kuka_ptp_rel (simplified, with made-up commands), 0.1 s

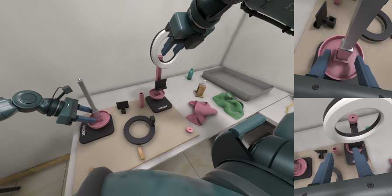R joints 149 67 -106 127 -87 84 59, 413 -257 372, 71 1 -71, 1 -100 0, 39. L joints 93 46 -104 96 131 -47 120, 484 80 104, 0 -72 -69, -100 0 0, 50. Torso joints 289. Base. Head -24 40. Camera 107 -34 466, 70 -31 -64, -40 -92 0

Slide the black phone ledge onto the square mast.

R: PTP_REL {A1 -0.04, A2 0.00, A3 -0.03, A4 -0.05, A5 -0.03, A6 -0.04, A7 -0.05}
L: PTP_REL {A1 0.03, A2 -0.52, A3 1.37, A4 -3.77, A5 1.77, A6 -4.16, A7 -1.94}
L: GRIP(19.8)
